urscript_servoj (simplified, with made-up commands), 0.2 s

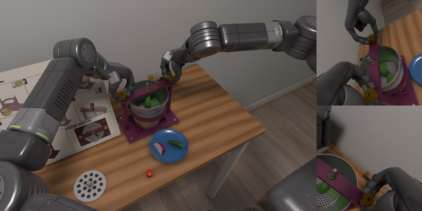R joints 95 22 -86 98 57 -83 74, 532 -17 186, -1 1 -100, 100 6 -1, 20, tips 14 29 124, 24 64 125, 7 64 124, -10 40 58, -21 39 53. L joints 88 45 -76 87 103 -68 -29, 534 162 187, -1 1 -100, -37 93 1, 20, tips 18 -29 124, 23 -63 124, 6 -64 124, -10 -41 57, -21 -41 52. Torso joints 270. Base. Camera 73 301 666, 57 -34 -75, -48 -87 2
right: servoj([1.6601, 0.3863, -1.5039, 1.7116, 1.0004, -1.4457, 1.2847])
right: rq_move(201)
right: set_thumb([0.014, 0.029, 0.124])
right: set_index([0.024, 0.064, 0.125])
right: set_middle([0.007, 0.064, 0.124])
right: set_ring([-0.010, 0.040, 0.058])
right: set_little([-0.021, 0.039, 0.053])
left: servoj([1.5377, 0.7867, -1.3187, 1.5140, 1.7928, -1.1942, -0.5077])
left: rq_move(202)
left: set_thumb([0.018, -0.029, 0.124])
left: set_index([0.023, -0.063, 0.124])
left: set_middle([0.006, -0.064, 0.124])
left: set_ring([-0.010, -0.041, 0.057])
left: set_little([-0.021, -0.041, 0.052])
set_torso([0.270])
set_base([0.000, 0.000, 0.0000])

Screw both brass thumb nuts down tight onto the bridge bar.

right: servoj([1.6834, 0.2383, -1.5275, 1.6012, 0.9854, -1.7320, 1.6951])
right: rq_move(241)
right: set_thumb([0.017, 0.044, 0.120])
right: set_index([0.023, 0.056, 0.123])
right: set_middle([0.006, 0.057, 0.122])
right: set_ring([-0.010, 0.041, 0.057])
right: set_little([-0.021, 0.040, 0.052])
left: servoj([1.5256, 0.6518, -1.2610, 1.2443, 1.9787, -1.4590, -1.0627])
left: rq_move(241)
left: set_thumb([0.014, -0.044, 0.119])
left: set_index([0.022, -0.059, 0.123])
left: set_middle([0.006, -0.058, 0.122])
left: set_ring([-0.011, -0.042, 0.056])
left: set_little([-0.021, -0.042, 0.051])
set_torso([0.269])
set_base([0.000, 0.000, 0.0002])
